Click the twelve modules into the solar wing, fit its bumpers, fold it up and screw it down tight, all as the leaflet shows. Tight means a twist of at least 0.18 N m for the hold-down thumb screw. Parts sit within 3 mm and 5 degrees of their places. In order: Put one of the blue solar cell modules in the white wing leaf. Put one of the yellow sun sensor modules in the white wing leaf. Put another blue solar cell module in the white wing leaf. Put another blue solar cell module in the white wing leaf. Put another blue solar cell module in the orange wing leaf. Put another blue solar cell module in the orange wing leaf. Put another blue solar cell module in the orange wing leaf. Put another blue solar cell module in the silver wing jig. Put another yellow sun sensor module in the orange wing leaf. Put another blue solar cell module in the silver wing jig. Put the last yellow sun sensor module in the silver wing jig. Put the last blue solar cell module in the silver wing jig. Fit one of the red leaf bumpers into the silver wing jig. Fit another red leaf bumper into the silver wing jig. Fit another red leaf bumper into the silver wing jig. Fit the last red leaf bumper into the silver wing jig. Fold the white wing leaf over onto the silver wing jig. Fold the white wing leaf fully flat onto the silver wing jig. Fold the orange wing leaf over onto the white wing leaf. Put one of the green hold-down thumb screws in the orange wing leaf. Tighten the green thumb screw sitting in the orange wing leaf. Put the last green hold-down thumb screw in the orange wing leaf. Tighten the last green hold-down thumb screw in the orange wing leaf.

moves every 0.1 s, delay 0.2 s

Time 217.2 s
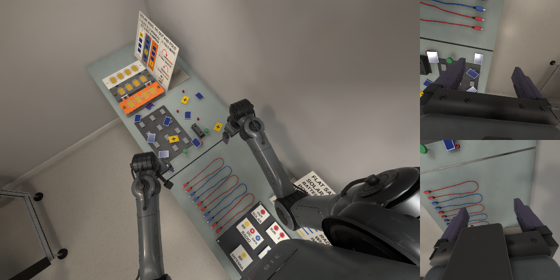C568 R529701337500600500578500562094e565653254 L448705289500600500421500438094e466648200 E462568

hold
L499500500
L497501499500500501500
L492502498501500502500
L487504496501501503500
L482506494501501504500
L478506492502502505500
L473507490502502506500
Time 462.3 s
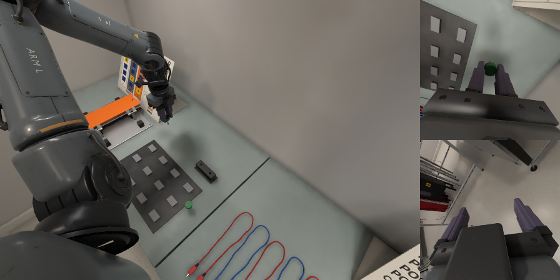C552 R382631123432559456487549586094e471603086 L455637387500600500558500581024e419521338 E571552

L461498535500493501500
L461499535501493501500
L462501536501494500500
L462501536501494500500
L462501536500493500500
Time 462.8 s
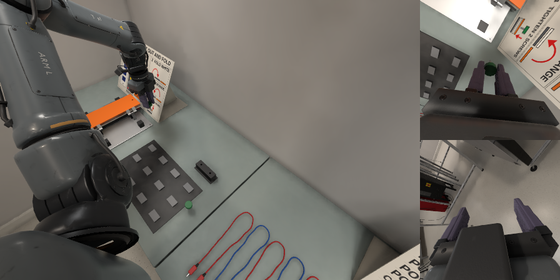C552 R382631123432559456487549586094e471603086 L433636406500600500546500589024e419525341 E572552

L462501536500493500500
L463502535501493501500
L466503532501494501500
L475507523500495500500
L485511515501497500500
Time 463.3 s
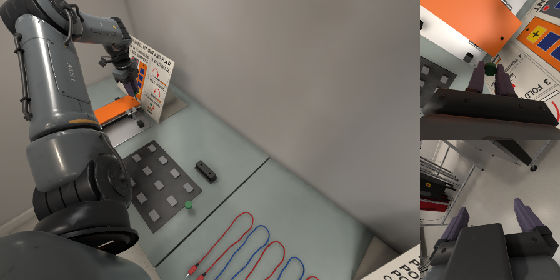C552 R382631123432559456487549586094e471603086 L412637426500600500534500594024e422538351 E572552

L493508507501498501500
hold
hold
hold
L500503500
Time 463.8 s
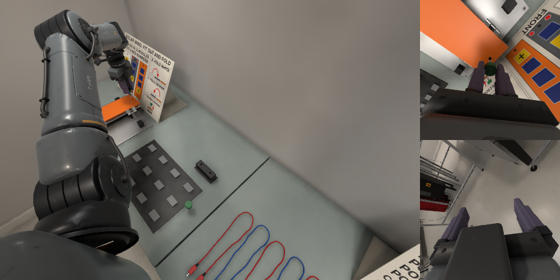C552 R382631122432559456487549586094e471603086 L404640433499600500529500596024e424549356 E572552

L500505500
L500506500499500500500
L500506500
L501506500
L500505500
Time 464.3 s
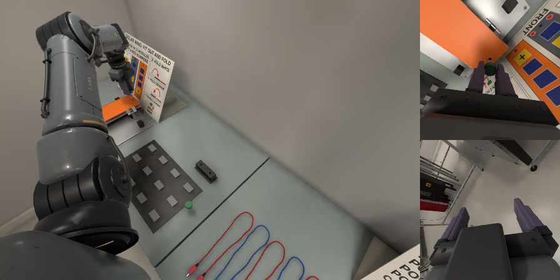C552 R382631122432559456487549586094e471603086 L404642433499600500529500596024e424550356 E572552

L500505500
L500506500
L500506500
L500505501
L500505501
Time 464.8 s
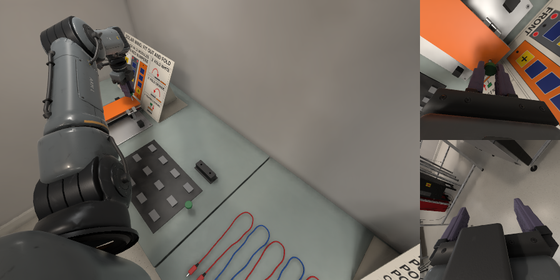C552 R382631123432559456487549586094e471603086 L404645433499600499529501596024e424552357 E572552

L500506500
L500506500
L500506500
L500505500
L500505500
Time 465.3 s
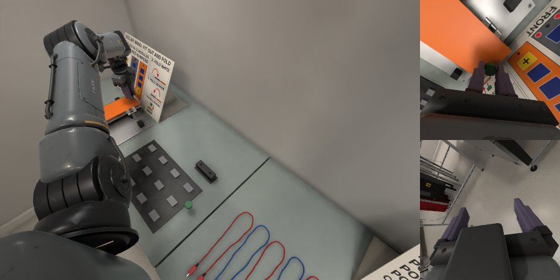C552 R382631123432559456487549586094e471603086 L404648433499600499529501596024e424554357 E572552

L500504500
hold
hold
L500501500500523500500
L500501500500545500500
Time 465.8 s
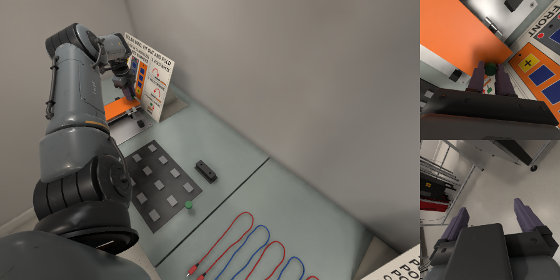C552 R382631122432559456487549586094e471603086 L404650433500600499529501596024e424556358 E572552

L500501500500552500500
L501501501500552499500
L501501501499552499500
L500501501500553500500
L500501501500553499500
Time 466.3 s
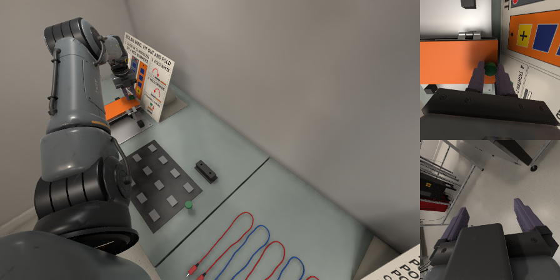C552 R382631122432559456487549586094e471603086 L404650433500600500585501552024e426552357 E572552

L501501501500553499500
L501501501500553499500
L501501501500553499500
L501501501500552499500
L501501501500552499500
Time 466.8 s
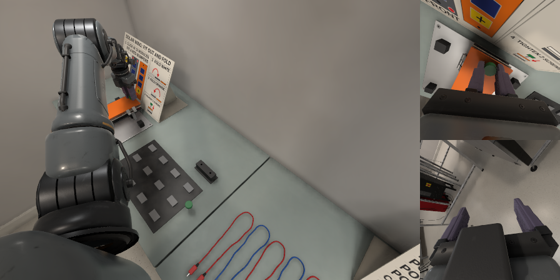C552 R382631122432559456487549586094e471603086 L404650433499600499585500447024e430551358 E572552

L501501501500552499500
L501501500499553499500
L501501500499553499500
L501501500499552499500
L501501500499552499500
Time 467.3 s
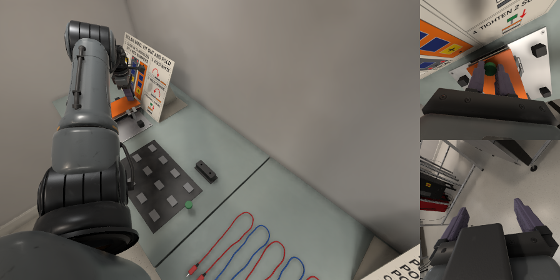C552 R382631123432559456487549586094e471603086 L404650433499600500501500400024e432554360 E572552

L501501500499553500500
L501501500499553500500
L501501500499552500500
L500501500500552500500
L500501500500553500500e487523498
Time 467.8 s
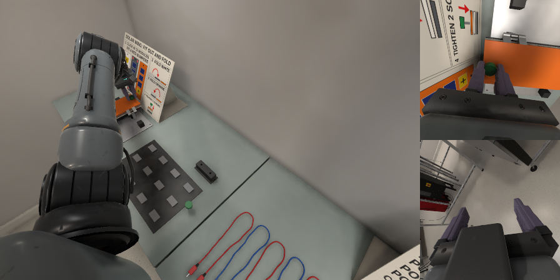C552 R382631123432559456487549586094e471603086 L404650433500600500416500445024e432561361 E572552

L500501500500552500500
L500501499500548500510
L500501499500530500509
L500501499500511500500
hold
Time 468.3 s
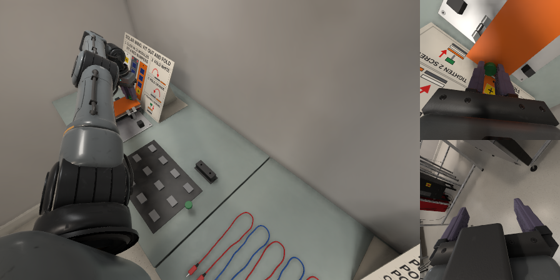C552 R382631123432559456487549586094e471603086 L404650433500600500406500534024e426572360 E572552

hold
L500500501
hold
hold
hold
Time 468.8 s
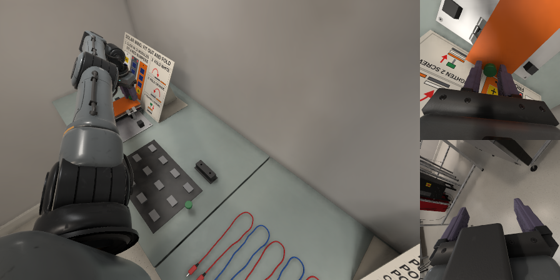C552 R382631122432559456487549586094e471603086 L404651433500600500408500538033e425573360 E572552

L500500500500477500500
L500500500500454500500
L500500500499446500500
L500500500499446500500
L500500500500446500500
L500499500500446501500
